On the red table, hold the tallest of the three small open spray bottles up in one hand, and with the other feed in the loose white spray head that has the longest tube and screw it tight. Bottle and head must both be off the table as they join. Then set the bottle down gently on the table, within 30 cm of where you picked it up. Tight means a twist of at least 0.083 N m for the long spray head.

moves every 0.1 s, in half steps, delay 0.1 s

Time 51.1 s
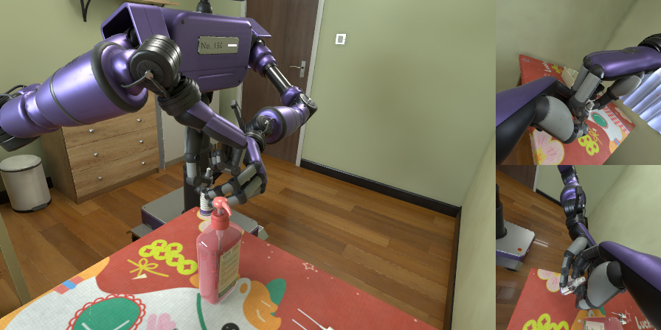C524 R482588424493600495584508554000t513566695i546595698m511578622r483573609l462571598e353554433 L481596425428539443438500579029t527447717i541392718m511390719r482425598l461427589e567575602

Rt510505498i495493496
Rt511505497i494493495
Rt512505497i493494495
Rt513506496i492493495
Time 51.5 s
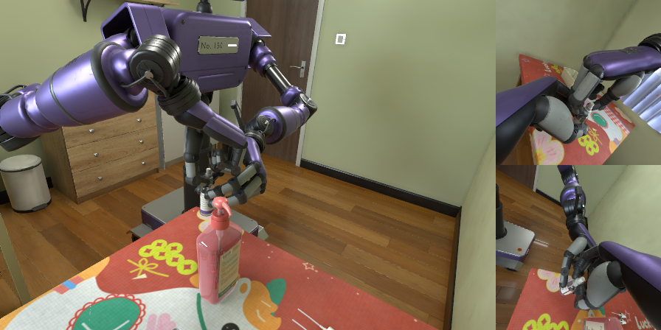C524 R482588424493600495584508554000t516563696i543597699m511578622r483573609l462571598e353554433 L481596425428539443438500579029t527447717i541392718m511390719r482425598l461427589e567575602

Rt512508496i493492495
Rt510509496i494491495
Rt508510496
Rt503500499i498501499
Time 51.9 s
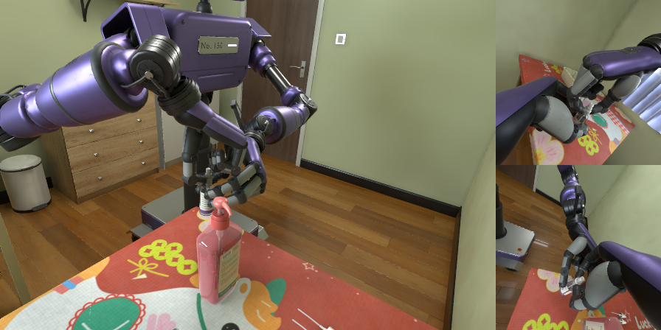C524 R482588424493600495584508554004t528559696i532601698m511578622r483573609l462571598e353554433 L481595425428539443438500579029t527447717i541392718m511390719r482425598l461427589e567575602

Rt502497500i500503500
Rt501496500i500505500
Rt497497500i502503500
Rt490499500i509500500
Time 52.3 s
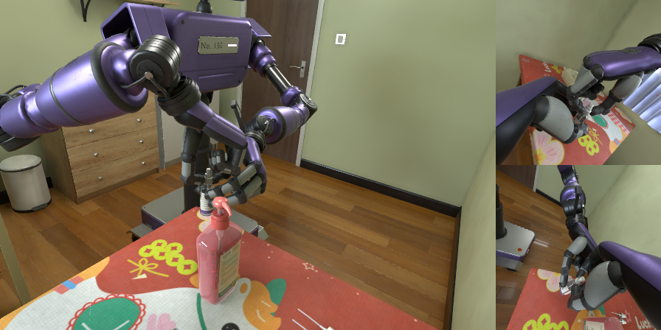C524 R482588424493600495584508554009t531556696i531605698m511578622r483573609l462571598e353554433 L482596425428539443438500578029t527447717i541392718m511390719r482425598l461427589e567575602

R497500500t483504500i514495500
Rt484508500i515492500
Rt491509499i508492499
Rt500509499i500492498
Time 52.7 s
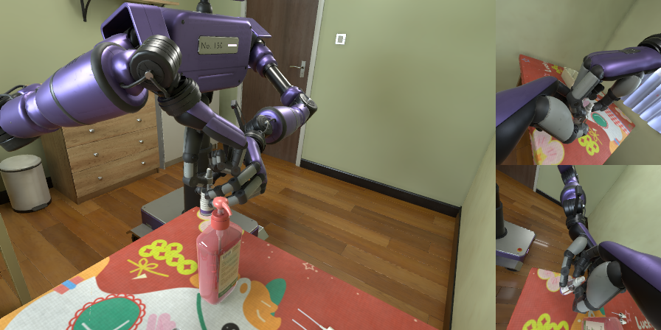C524 R482588424493600495583508554004t514559696i546601698m511578622r483573609l462571598e353554433 L482596425428539443438500579029t527447717i541392718m511390719r482425598l461427589e567575602

Rt507510498i494490497
Rt508510498i493489496
Rt509506498i495492496
Rt510505498i495493496
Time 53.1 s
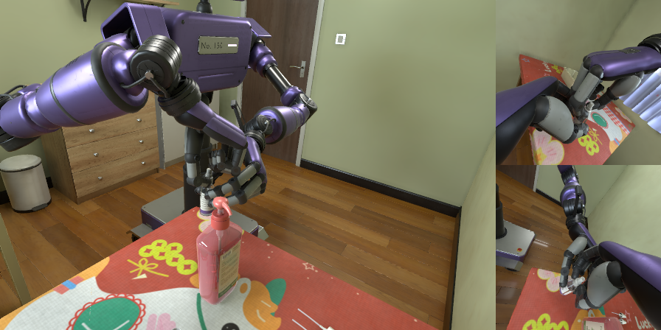C524 R482588424493600495584508554000t514566695i546596698m511578622r483573609l462571598e353554433 L481596425428539443438500579029t527447717i541392718m511390719r482425598l461427589e567575602

Rt511504497i494493495
Rt512505497i493494495
Rt512506497i492493495
Rt512507496i493492495
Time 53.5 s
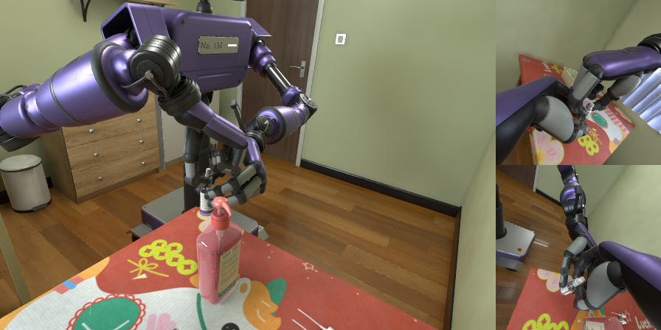C524 R482588424493600495584508554000t519562696i542598699m511578622r483573609l462571598e353554433 L481596425428539443438500579029t527447717i541392718m511390719r482425598l461427589e567575602

Rt511509496i494491495
Rt509510496
Rt507510496i499491496
Rt502498499i499502499
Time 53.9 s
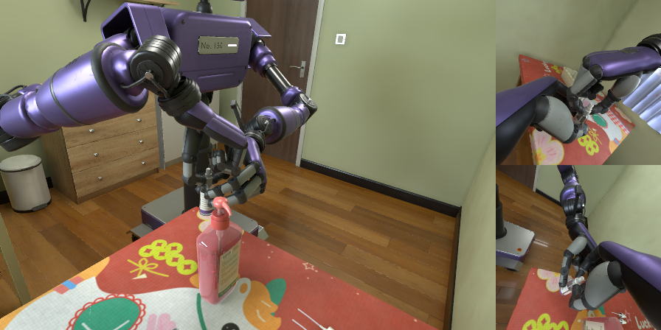C524 R482588424493600495584508554004t529559696i532601698m511578622r483573609l462571598e353554433 L481595425428539443438500579029t527447717i541393718m511390719r482425598l461427589e567575602

Rt501496499i499505499
Rt499496500
Rt493498500i506502500
Rt486502500i513497500
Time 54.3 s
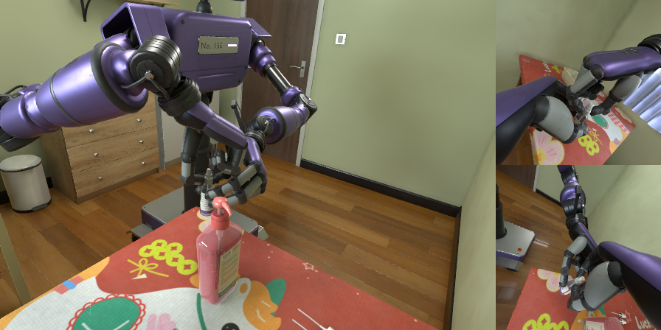C524 R482588424493600495584508554010t531555695i531605698m511578622r483573609l462571598e353554433 L482596425428539443438500578029t527447717i541392718m511390719r482425598l461427589e567575602

R496500502t483507500i516493500
Rt487508500i511492500
Rt496509499i503492499
Rt505510499i496491498
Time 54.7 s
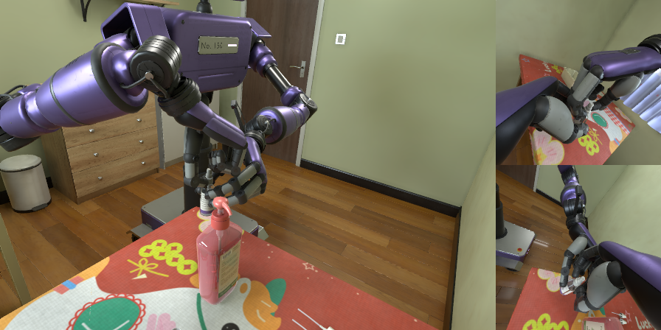C524 R482588424493600495583508554002t512561695i548599698m511578622r483573609l462571598e353554433 L481596425428539443438500579029t527447717i541392718m511390719r482425598l461427589e567575602

Rt509511498i494489496
Rt509506499i494492497
Rt509505498
Rt510505498i494493496
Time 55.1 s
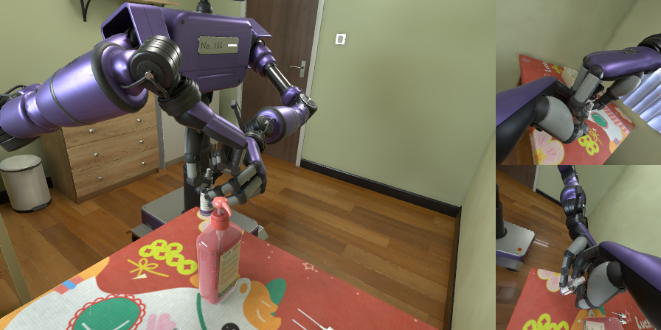C524 R482588424493600495584508554000t514566696i546596698m511578622r483573609l462571598e353554433 L481596425428539443438500579029t527447717i541392718m511390719r482425598l461427589e567575602

Rt511505497i494493495
Rt512506497i493493495
Rt512507496i492493495
Rt511508496i493492495
